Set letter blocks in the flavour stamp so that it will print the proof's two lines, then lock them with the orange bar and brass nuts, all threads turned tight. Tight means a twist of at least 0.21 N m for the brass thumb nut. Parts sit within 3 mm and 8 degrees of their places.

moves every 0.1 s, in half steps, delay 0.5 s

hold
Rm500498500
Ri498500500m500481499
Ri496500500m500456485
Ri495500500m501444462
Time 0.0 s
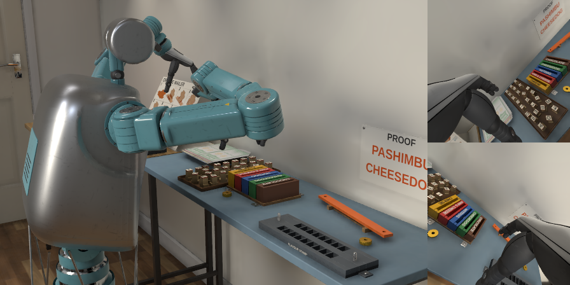C514 R518593624500600500592500538096t515488623i521606624m504606625e526557549 L474564706500600500408500462096t515512623i521394624m504394625e407545748

Rm502458456
Ri498500500m502481468
hold
Rm501498493
Rm500500495
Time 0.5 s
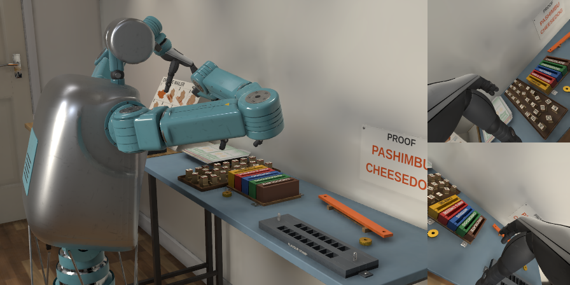C514 R518593624500600500592500538081t515488623i518606624m504563610e526557549 L474564706500600500408500462096t515512623i521394624m504394625e407545748

hold
Li501500500
Li502500500m501500500
Lm502500500
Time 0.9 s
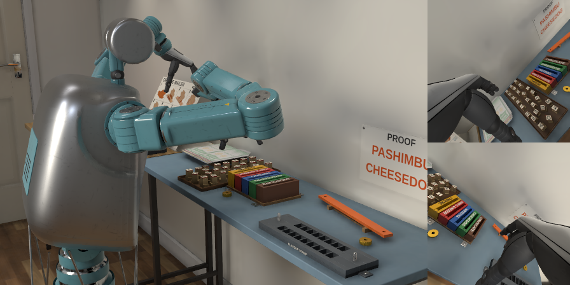C514 R518593624500600500592500538072t515488623i516605624m506543577e526557549 L474564706500600500408500462096t515512623i521394624m504394625e407545748

Li502500500
hold
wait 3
R500494500 L500494500
R498480499e499506504 L498482499e513498501
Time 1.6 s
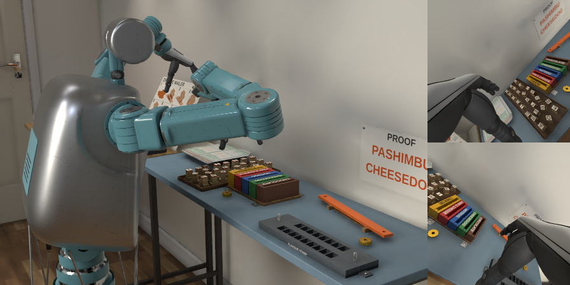C514 R518593624500600500592500538072t515488623i516605624m506544574e526557549 L474564706500600500408500462096t515512623i524395624m506394625e407545748

R498464499e496504507 L496464499e519492502
R498452499500500498500e492494508 L496452499500500498500e520484499
R498450500e489484507 L498448499e518476496
R500454500e486478503 L500452500e513470495
R500454500e486476501 L502452500e511468493
R500454500e486476501 L500456500e509468494
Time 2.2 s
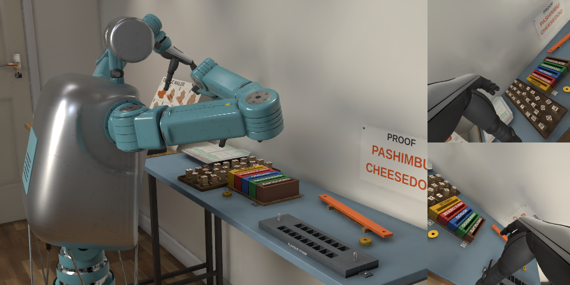C514 R518589624500600500592500538072t515488623i516605624m506544574e526558550 L473560706500600500408500462096t515512623i524395624m506394625e409544748

R500456500e486476501 L500456500e507468494
R502458501e486478501 L502458501e509470494
R502462501e486482503 L504462501e509472494
R502472501500500502500e486490501 L504472501e507480494
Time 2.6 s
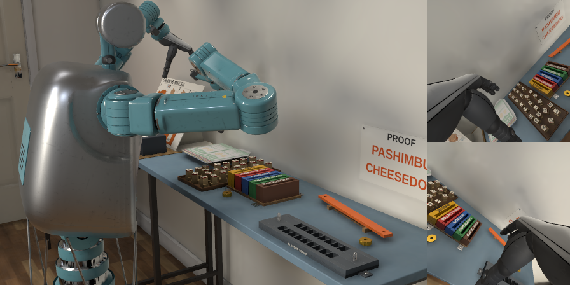C514 R518578624501600500592499538072t515488623i516605624m506544574e523553551 L473550706501600500408501462096t515512623i524395624m506394625e412538747

Re491508504 L502488501500500502500e511496495
R502498500 Le512504497
hold
hold
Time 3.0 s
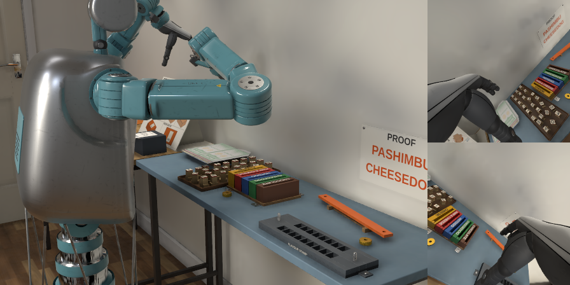C514 R518569624501600500592499538072t515488623i516605624m506544574e520548552 L473541706501600500408500462096t515512623i524395624m506394625e413532746

hold
hold
B502501503
B509506514
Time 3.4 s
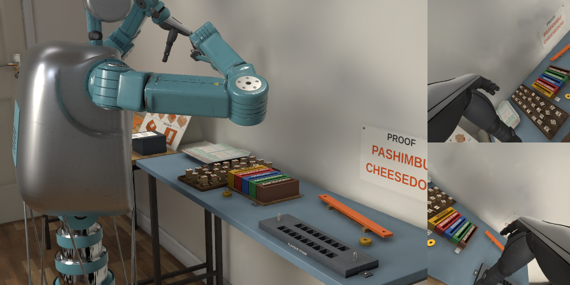C514 R519568624500600500592500538072t515488623i516605624m506544574e519550552 L474540707499600500408499462096t515512623i524395624m506394625e415532746

R500500502 B520513531
B531520548
B539524559
B541526562
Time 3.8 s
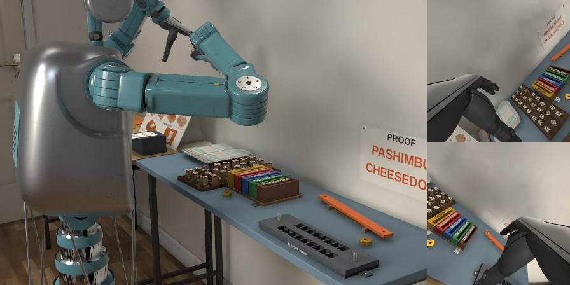C514 R519567625500600500592500539072t515488623i516605624m506544574e520550553 L474539707500600500408500461096t515512623i524395624m506394625e415532746

B539525560
B533522552
B524516538
B512508519
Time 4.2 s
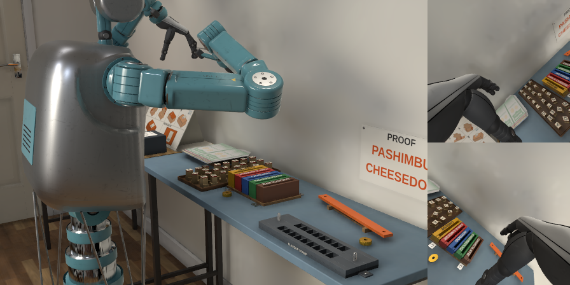C514 R524568652500600500586500550072t515488623i516605624m506544574e534550580 L468539727500600500414500450096t515512623i524395624m506394625e405532758

hold
hold
hold
hold
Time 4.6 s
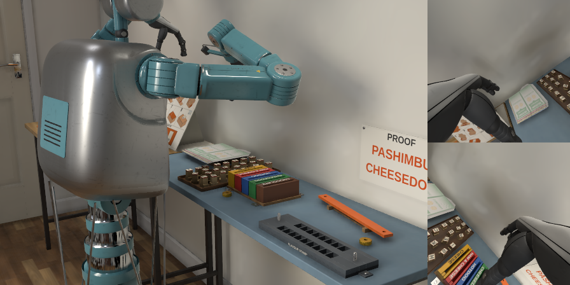C514 R525568685500600500577500563072t515488623i516605624m506544574e546549616 L459539752500600499422500437096t515512623i524395624m506394625e391532771

hold
hold
hold
hold
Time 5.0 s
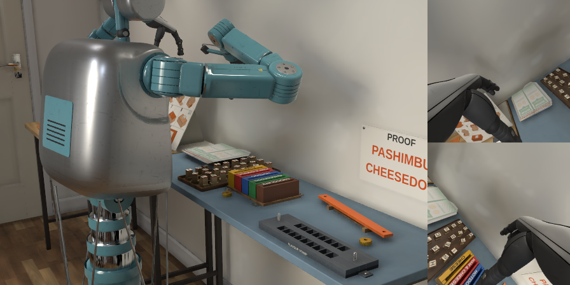C514 R525567686500600500577500564072t515488623i516605624m506544574e546549617 L458539751500600500423500436096t515512623i524395624m506394625e390532772

R499510504500484500500t500503501i499497501e504496481 Lt500497501i500506501m500503500
R496522507500466500500t500509501i499492501e505496462 Lt500492501i500512501m500509500
R494540510500436500500t500511501i500489501e504516439 Lt500489501i500514501m500512500
R490556517500410500500t500511500i500488500 Lt500488500i500512500m500512500
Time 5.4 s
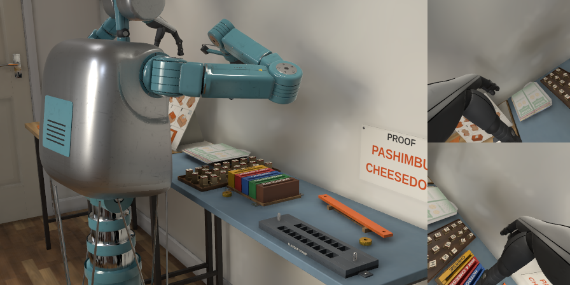C514 R525567686500600500577500564072t515488623i516605624m506544574e546549617 L458539752500600500423500436096t515512623i524395624m506394625e390532772

R490566519500396500500t500511500i500488500 Lt500489500i500511500m500512500
R490568521500392502500t500512500i500487500 Lt500488500i500511500m500512500
R490568521500392502500t500514500i500487500 Lt500486500i500511500m500512500
R490566521502394501500t500512500i500487500 Lt500488500i500506500m500512500
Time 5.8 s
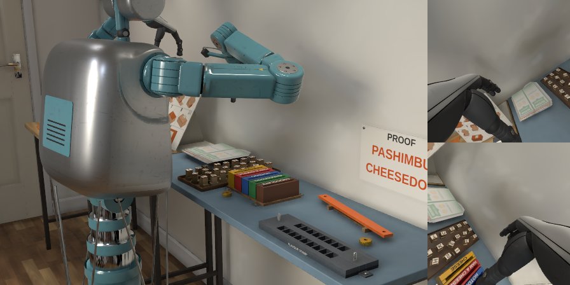C514 R524572688500600500559500581060t515496624i515597625m506544574e547550611 L458539752500600500423500436085t515505624i524406626m506402625e390531772

R489566523502392500500t500511500i500488500 Lt500490500i500505500m500505500
R489566523502392500500t500509500i500488500 Lt500497500i500504500m500505500
R489568521502392500500t500509500i500495500 Lt500498500
R489568521502392500500t500509500i500495500 Lt500498500m500503500
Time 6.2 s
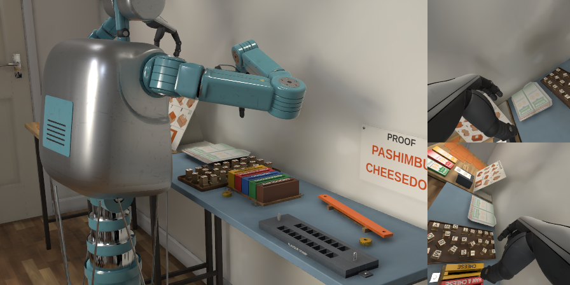C514 R521588692500600499478501598035t515512624i515580625m506544574e546559603 L458539752500600500423500436053t515488624i524421626m506418625e390532772

R489566521500392500500t500503499i500495499 Lt500489498i499506499m500507499
R489564521500392498500t501515496i502481495m500500497 Lt500498500i500501500m500501500
R489566521501392498500t500502500i500499500m500499500 Lt500501500i500499500
R490568521502394500500t500510498i501492498m500500499e448480611
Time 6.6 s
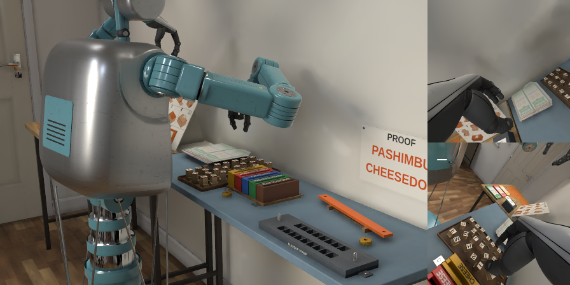C514 R519600696500600500422500562019t515522624i515568625m506544574e543566615 L458539752500600500423500436042t515482624i524425626m506424625e390531772

R492570518502404500500t499495502i499509503m500500502e444480602
R495568515501418498500e438492584
R496556509501448498500m500500501 Lt500501500
R499540504501478498500
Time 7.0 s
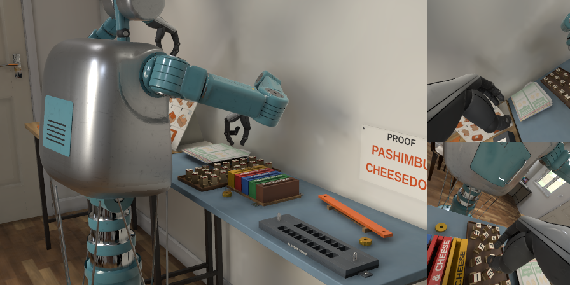C514 R517614700500600500401500489002t516533622i516556623m506544573e535569638 L458539752500600500423500436035t515478624i524428625m506427625e390531772

R502522501
R500508502500500500500
R500500500500500500500
R500500500
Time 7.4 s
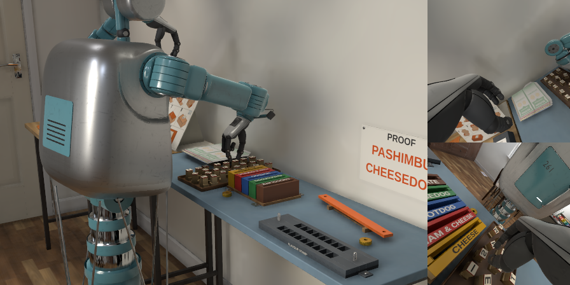C514 R515627704499600500422500437010t515529624i516564626m506544575e523567655 L458539752500600500423500436039t515480624i524426625m506426625e390531772

hold
R501502496
R502502489
R503510487
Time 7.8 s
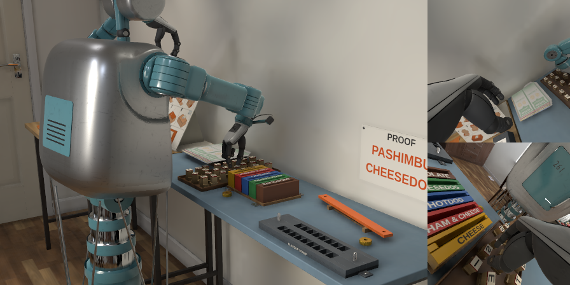C514 R515630704500600500424500435011t515528624i515565626m506544575e522568656 L458539752500600500423500436039t515481624i524426625m506426625e390531772

R502524489
R501530494
R500526498
R500516500
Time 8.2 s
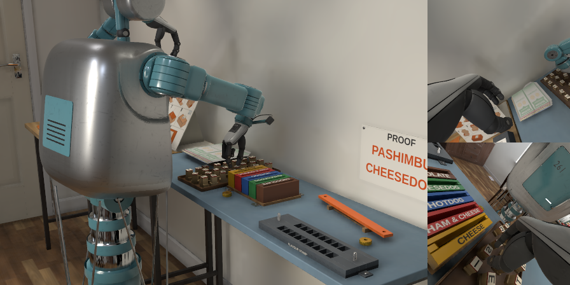C514 R515630703500600500424500435011t515528624i515565626m506544575e523568655 L458539752500600500423500436039t515481624i524426625m506426625e390532772

hold
Rt500506500i500494500
hold
Rt500506500i500493500
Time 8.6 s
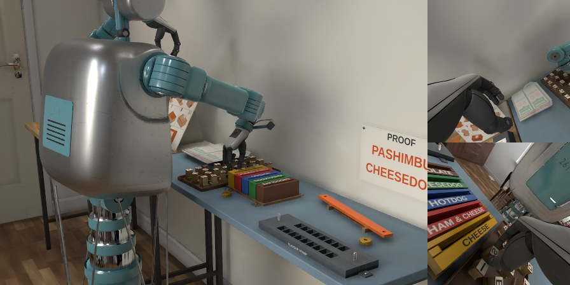C514 R516636701500600500424500435011t515528624i515565626m506544575e522570654 L458539752500600500423500436039t515481624i524426625m506426625e390532772

Rt501508498i501491497
Rt503523491i505476489m500500497
Rt505537482i508464480
R500494500t506540479i506462477m500500497
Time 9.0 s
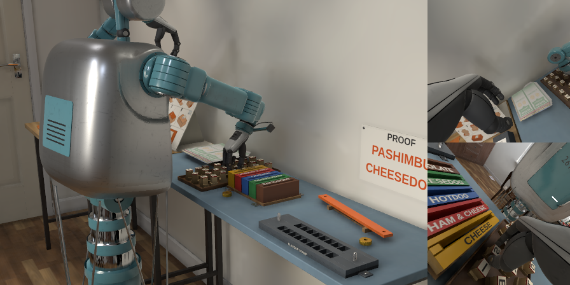C514 R516636701500600500424500435008t515530625i515563626m506543574e522571654 L458539752500600500423500436039t515481624i524426625m506426625e390531772

R500480500t509539479i500462477m500500497
R500456500t514539479m500500497
R500430500i507462478m500500497e529462491
R504424491500504500500m500500497e539454481
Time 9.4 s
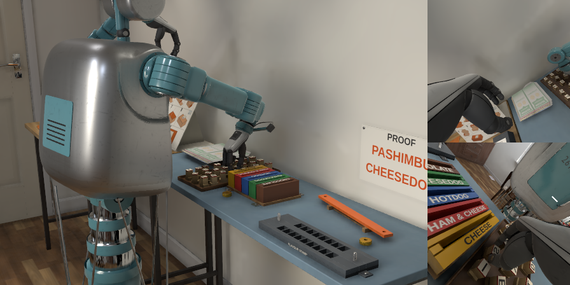C514 R516636701500600500424500435003t512533624i523559626m506544572e522571654 L458539752500600500423500436039t515481624i524426625m506426625e390532772

R510440473498510500500e542472461
R521466442498520500500t515539479m500500497e553500426
R536486407498534500500e565512384
R546498382498544500500m500500497e565512355
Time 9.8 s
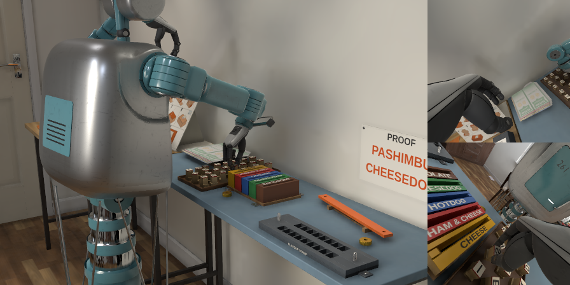C514 R516628701500600500424500435003t509534623i517560625m506544569e525567653 L458539752500600500423500436039t515481624i524426625m506426625e390532772

R551500375498546500500e550506346
R548500374498546500500e534500346
R549500376498546500500t503539479m500501499e518492348
R548500374496546501500t500538480e504484351
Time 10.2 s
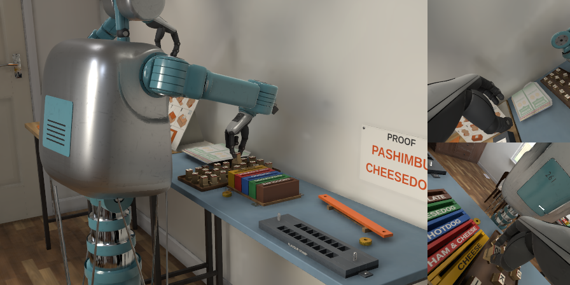C514 R520619690501600500415501447004t513533624i516561626m506544566e537564637 L458539752500600500423500436039t515481624i524426625m506426625e390532772

R548500374496546501500e489476359
R548502374496546501500e477472366
R551500375498546500500t498538480i509461477e466466372
R551500375498546500500e461462386
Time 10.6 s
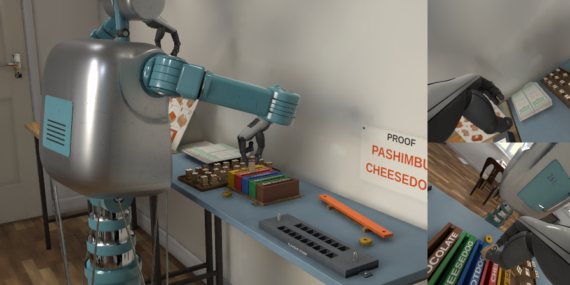C514 R530619664501600499403501478004t523534624i515560626m506544564e545564605 L458539752500600500423500436039t515481624i524426625m506426625e390532772

R551500375496546501500
R548500374496546501500
R550500373496546501500t497538480
R550500373498546500500
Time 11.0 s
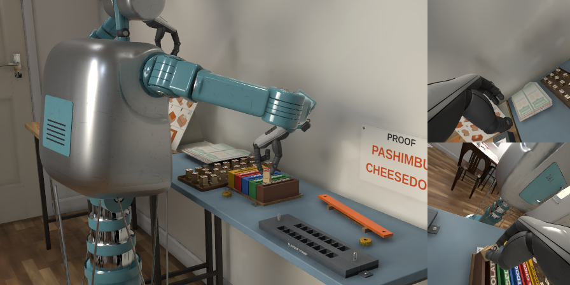C514 R541619637500600497401500511004t523534624i515560626m507545563e541559576 L458539752500600500423500436039t515481624i524426625m506426625e390532772

R549500376498544500500
R549500376498544500500
R549500376496546501500
R549500376496546501500
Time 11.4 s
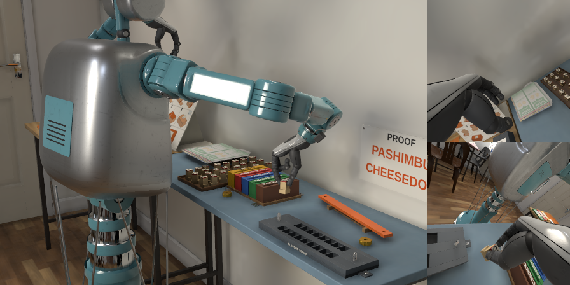C514 R551619611498600495410500544004t522534624i515561626m507545563e531550557 L458539752500600500423500436039t515481624i524426625m506426625e390532772

R548500380498544500500
R537506403498534500500t501538480i509460476
R523514441498520500500
R511528475498510500500
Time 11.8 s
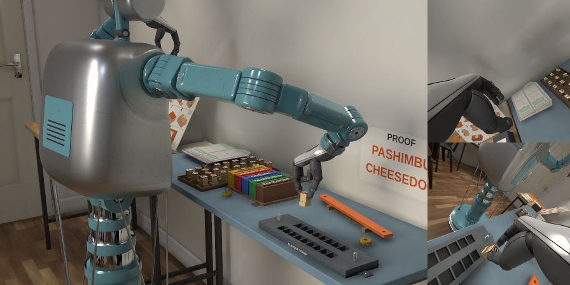C514 R562619585495600495429500571004t518533624i515561626m507545563e524544549 L458539752500600500423500436039t515481624i524426625m506426625e390532772

R504542493
R500546500
R500536500
R500520502
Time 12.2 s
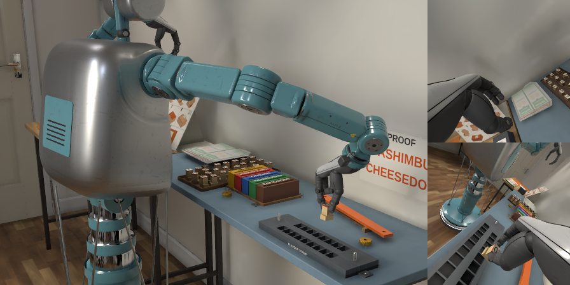C514 R569620565493600496449500586005t515533624i515561626m507545563e524545550 L458539752500600500423500436039t515481624i524426625m506426625e390532772

hold
Rt512537481
R500500500
hold
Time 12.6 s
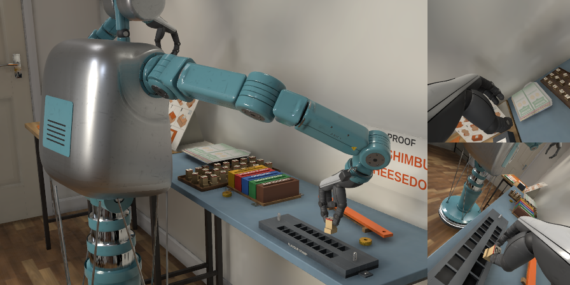C514 R570629564493600496451500587004t510534623i516561626m507545563e527549552 L458539752500600500423500436039t515481624i524426625m506426625e390532772

R500500500500502500500t515537481
R500500500499510502500
R500502498497518505500
R500504498497524505500t515537481i508461477
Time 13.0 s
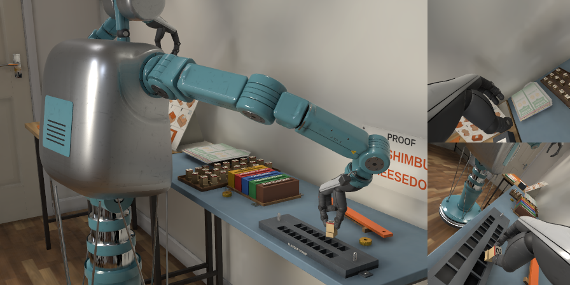C514 R570629564493600496451500587003t506534623i516560626m507545563e527550552 L458539752500600500423500436039t515481624i524426625m506426625e390532772

R500504498497526505500
R498504499497526505500t516538481
R500502498497524507500
R500502498497524507500
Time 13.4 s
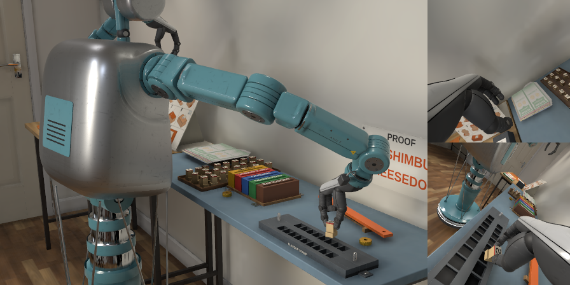C514 R570630564491600495456501590003t507534623i516560626m507545563e527550552 L458539752500600500423500436039t515481624i524426625m506426625e390532772

R500504498497524507500
R500504500497518505500
R502504500499510502500t503539480
R500504500500504500500
